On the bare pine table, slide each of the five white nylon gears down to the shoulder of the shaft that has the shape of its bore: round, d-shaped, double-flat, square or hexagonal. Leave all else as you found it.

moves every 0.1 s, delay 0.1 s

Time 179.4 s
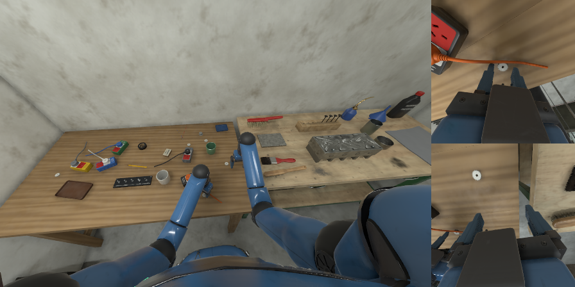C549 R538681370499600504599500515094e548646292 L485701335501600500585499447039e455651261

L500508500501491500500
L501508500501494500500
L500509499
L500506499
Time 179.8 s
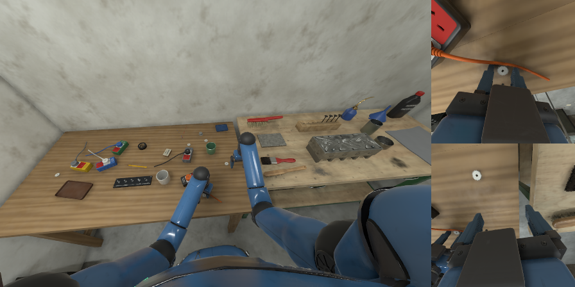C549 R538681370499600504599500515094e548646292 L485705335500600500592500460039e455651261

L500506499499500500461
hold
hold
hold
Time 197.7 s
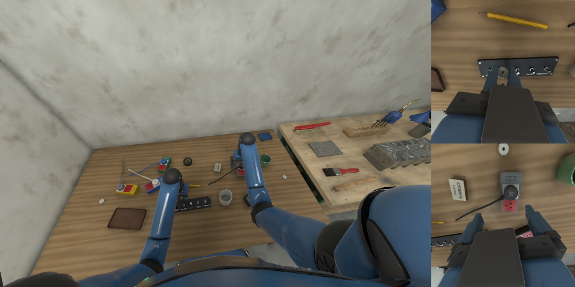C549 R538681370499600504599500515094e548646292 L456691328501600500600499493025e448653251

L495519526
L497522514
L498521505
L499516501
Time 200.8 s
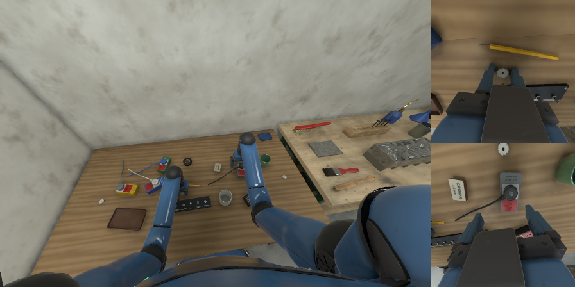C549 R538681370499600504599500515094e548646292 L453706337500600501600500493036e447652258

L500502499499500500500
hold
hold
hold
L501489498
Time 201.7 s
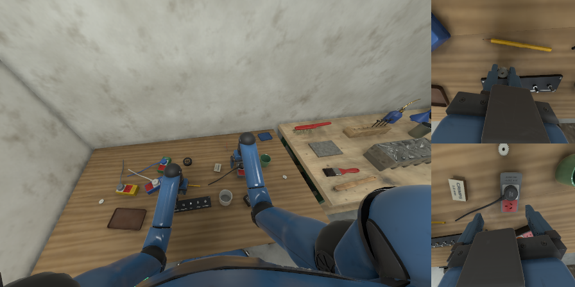C549 R538681369499600504599500515094e548646291 L454697335500600500599500488025e448652256

L508496466499514500500
L507507473499511500500
L504511484499507500500
L502510492
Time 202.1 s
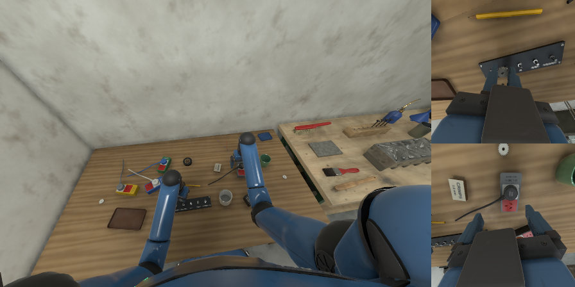C549 R538681370499600504599500515094e548646292 L457693323500600500595500468025e447654246

L501508496
hold
L500501499
hold
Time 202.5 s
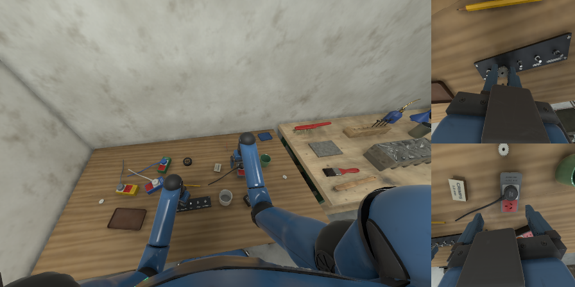C549 R538681370499600504599500515094e548646291 L457697320500600499594500466025e447654243

hold
L500501500
hold
hold
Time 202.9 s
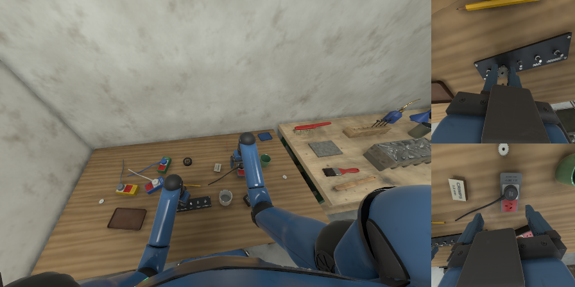C549 R538681370499600504599500515094e548646292 L457697320500600499594500466025e447654243

hold
L501499499501498500500
L502500499501497500500
L501501499500497500500
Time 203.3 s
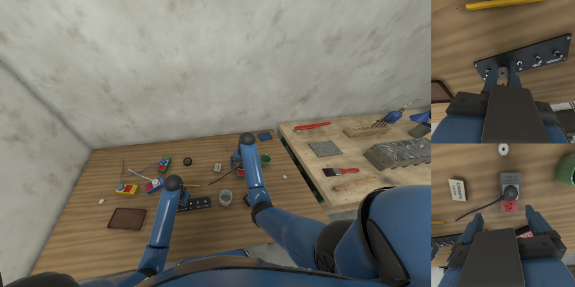C549 R538681370499600504599500515094e548646292 L458697320500600500595500468025e447654242

L500501499500497500500
L500501500500498500500
L500502500
L500503500500503500500
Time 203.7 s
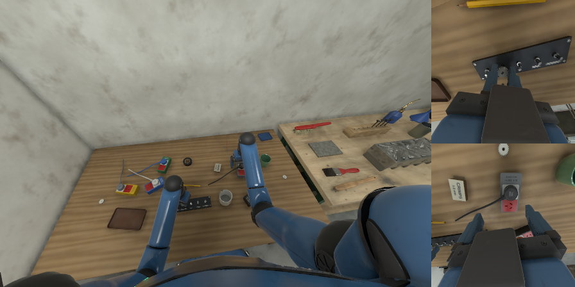C549 R538681370499600504599500515094e548646292 L458698320500600500596500471025e447654242

L500503500500506500500
L500504500500508500500
L500504500500507500500
L500502500500501500500
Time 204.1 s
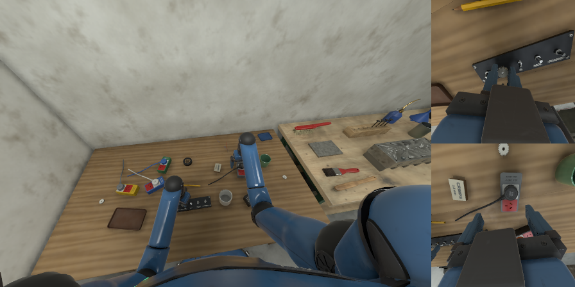C549 R538681370499600504599500515094e548646292 L458699320500600500593500462025e447654242

L500502500500496500500
hold
L500502500
L500500500500499500500
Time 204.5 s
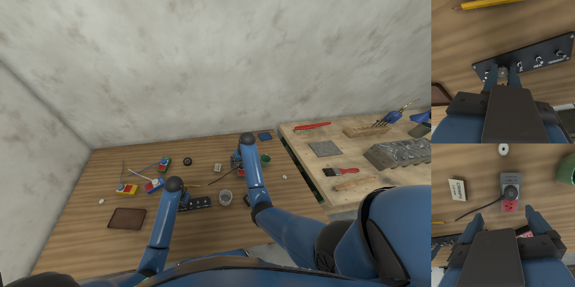C549 R538681370499600504599500515094e548646292 L458699320500600500594500465025e447654242

hold
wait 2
L500500500
L500502500
L500504500
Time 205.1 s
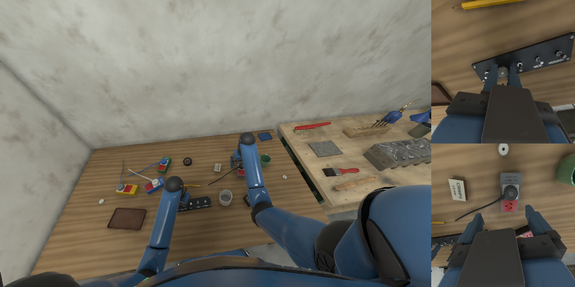C549 R538681370499600504599500515094e548646292 L458699320500600500594500466025e447654242

L500505500
L500505500
L500504500
hold
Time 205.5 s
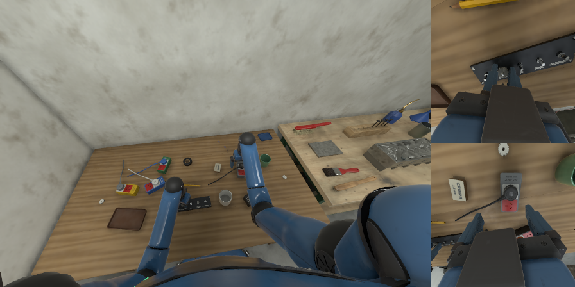C549 R538681370499600504599500515094e548646292 L458701320500600500594500466025e447654242

hold
L500501500500500500510
L500501500500500500505
hold
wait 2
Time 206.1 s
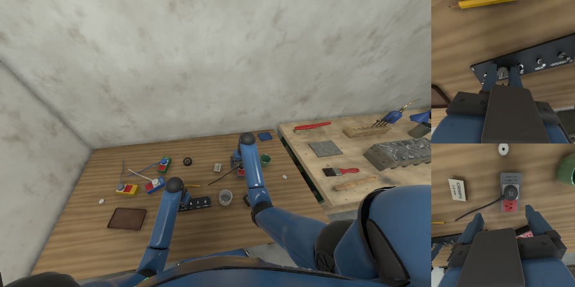C549 R538681370499600504599500515094e548646292 L458702320500600500594500466030e447654242

hold
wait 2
L500489500
L499479500500500500510
L495473500
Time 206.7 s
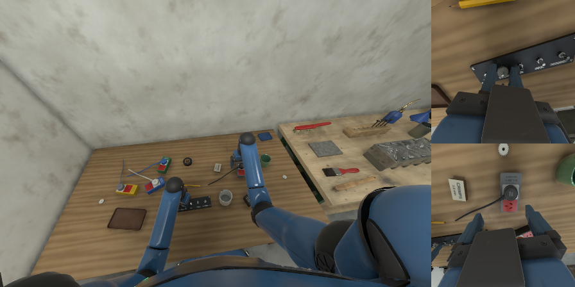C549 R538681370499600504599500515094e548646292 L458700320500600500594500466030e447654242

L488469501502500500500
L475469504506499500500
L462472505508499500500
L454481505506499501500
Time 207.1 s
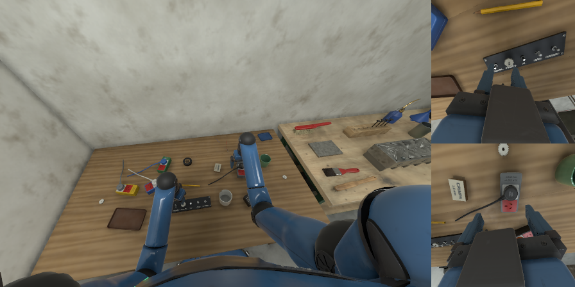C549 R538681370499600504599500515094e548646291 L451687321500600505594502466040e446654242

L450490505503499502500
L448496505501499503500
L447499505
L447500504499499502500
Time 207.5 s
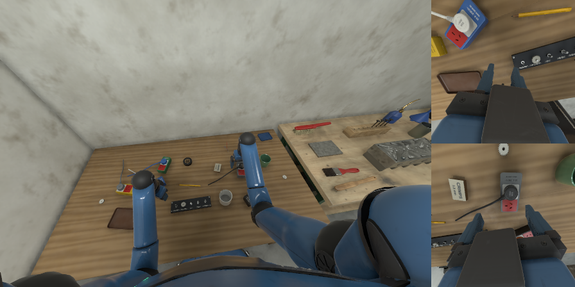C549 R538681370499600504599500515094e548646292 L430681323498599511594505468040e445654245

L447500504499499502500
L448500504498499502500
L448501504
L447501504497499501500
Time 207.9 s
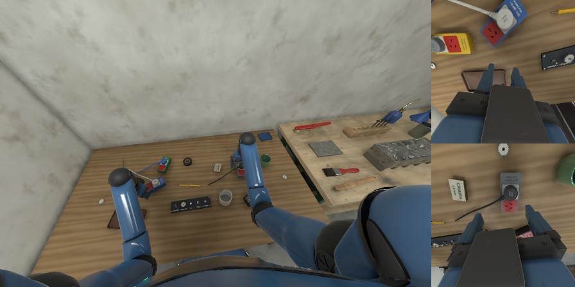C549 R538681370499600504599500515094e548646292 L407681325497600509595506469040e440653252

L447500504496499500500
L448500504496499499500
L448500503496499498500
L448500503497499498500
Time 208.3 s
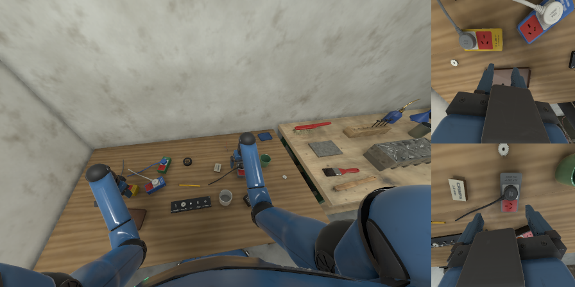C549 R538681370499600504599500515094e548646291 L383681326498600504595504470040e429649263

L448501504498499499500
L449504504498499500500
L450509504499499500500
L454519504
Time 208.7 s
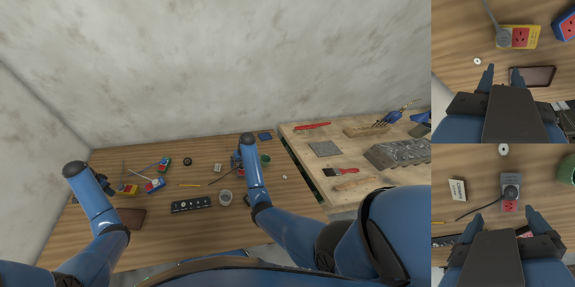C549 R538681370499600504599500515094e548646292 L360682328500600500596500471040e414641272

L461528504
L475529503501499501500
L487524502
L495516501
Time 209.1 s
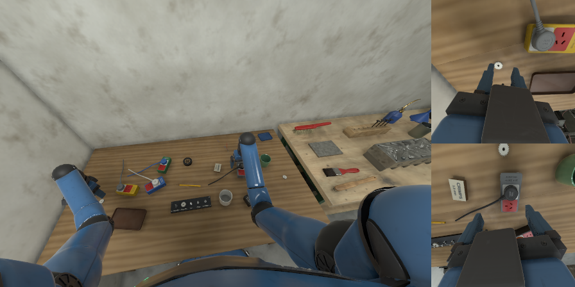C549 R538681370499600504599500515094e548646291 L344693329501600500596499472040e403634276

L499508500500500501500
L500504500
hold
hold
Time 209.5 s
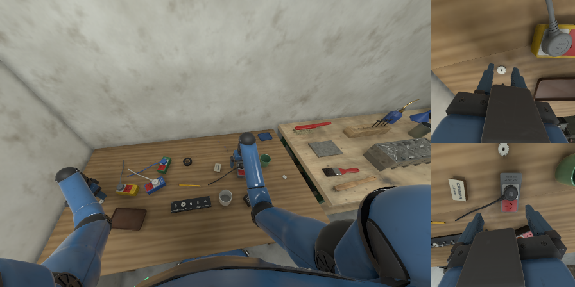C549 R538681370499600504599500515094e548646292 L342697329500600500596500472040e402633277

hold
hold
L499503496500503500500
L498507492500507500500
L497510491500509500500
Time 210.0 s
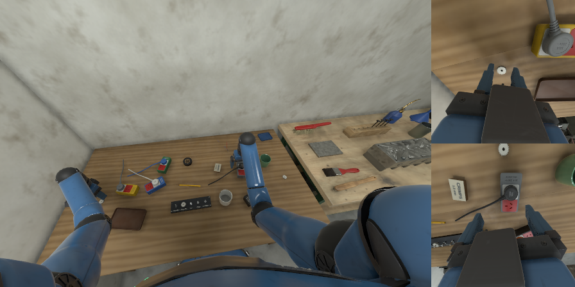C549 R538681370499600504599500515094e548646291 L342698329500600500596500470040e402633276

L497511493500509500500
L498511495500507500500
L499509497500505500500
L500508499500503500500
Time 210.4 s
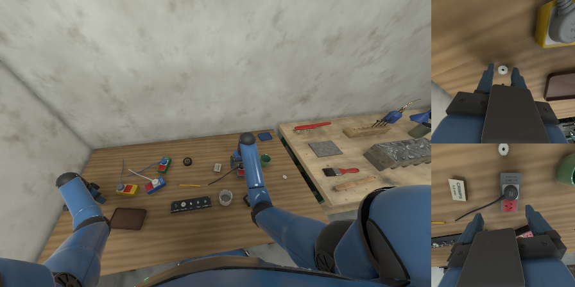C549 R538681370499600504599500515094e548646292 L341703326500600500591500459040e402633275

L499507500
L500505500
L500502500
hold
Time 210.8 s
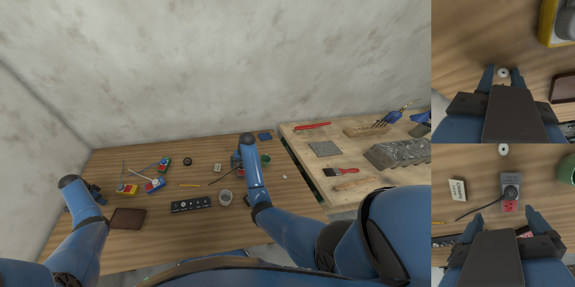C549 R538681370499600504599500515094e548646292 L340706325500600500590500456039e401633275

hold
L500501500500500500460
hold
hold
hold
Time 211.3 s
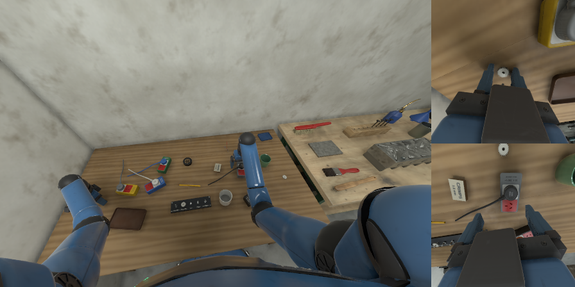C549 R538681370499600504599500515094e548646292 L340706325500600500590500456039e401633275

hold
hold
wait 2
L501487499
L504471499500498500500
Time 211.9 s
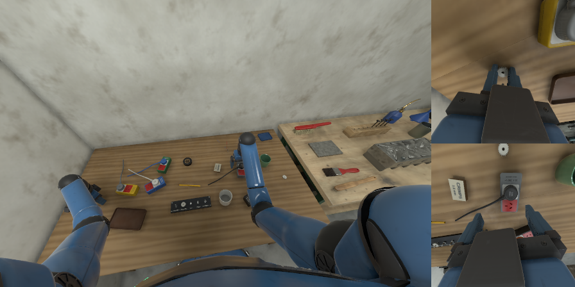C549 R538681370499600504599500515094e548646292 L340706325500600500590500456025e401633275

L510460500500492500500
L519456499500487500500
L530461499500485499500
L540471498499485499500
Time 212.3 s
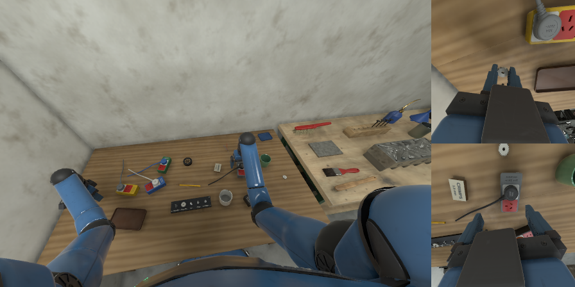C549 R538681370499600504599500515094e548646292 L345690325499600501594501466025e406637273

L546482498499485499500
L549491499500484499500
L551497499502484500500
L551499499503485502500
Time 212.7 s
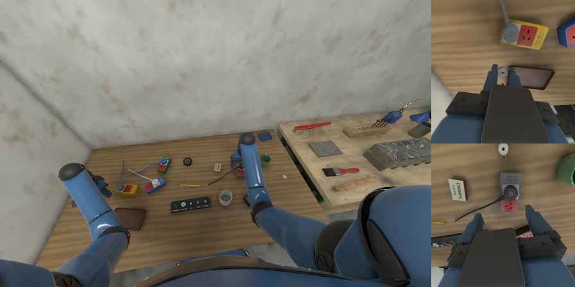C549 R538681370499600504599500515094e548646291 L364681325499600501599501489025e418644268

L551500499504485502500
L551500499504485501500
L551500499504485500500
L551500499504484499500
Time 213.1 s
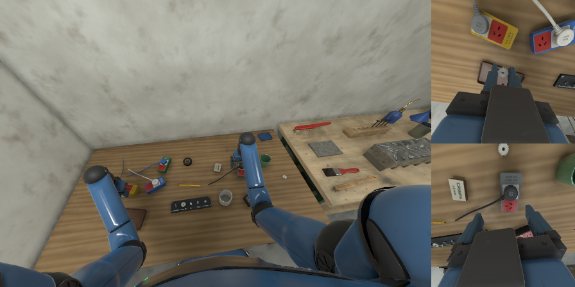C549 R538681370499600504599500515094e548646292 L387681324495600506599504513025e432651259

L551500499503485498500
L552500499502485497500
L552500499502485496500
L552500498502485496500
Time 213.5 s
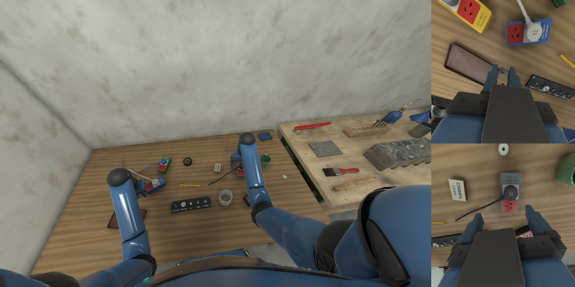C549 R538681370499600504599500515094e548646292 L410681324495599509593501536025e441653250

L552500498502485496500
L551500499502485496500
L551501499501485496500
L552502499500485496500
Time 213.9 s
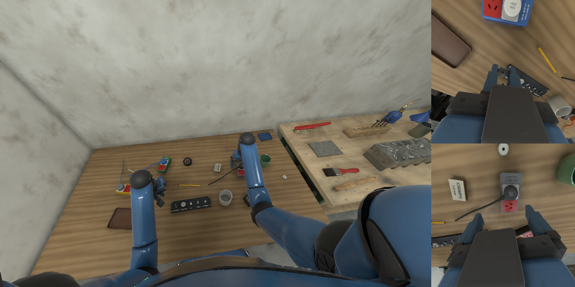C549 R538681370499600504599500515094e548646292 L433681323497599512583496556025e445654244

L551505498498485496500
L550510498496485496500
L544518498493485497500
L535525497492487499500
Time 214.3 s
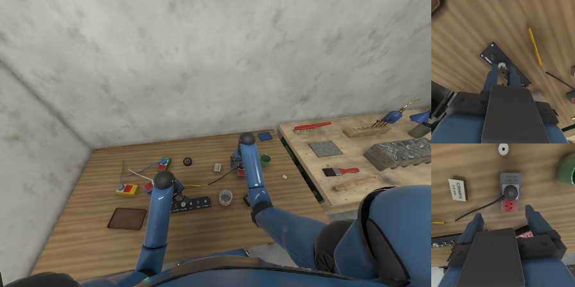C549 R538681370499600504599500515094e548646292 L455683322500600508567494574025e447654243

L523526498494490500500
L513522499498493499500
L506515500
L502509499500499500500
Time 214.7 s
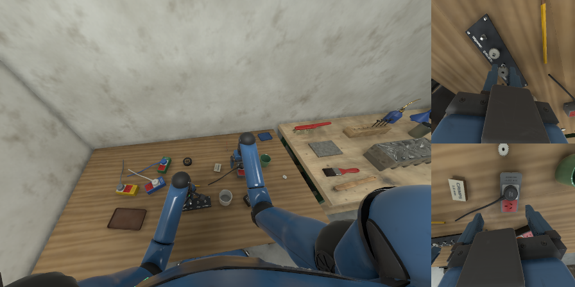C549 R538681370499600504599500515094e548646291 L466694321500600500554500584025e448654246

L501504500
L501502500
hold
hold
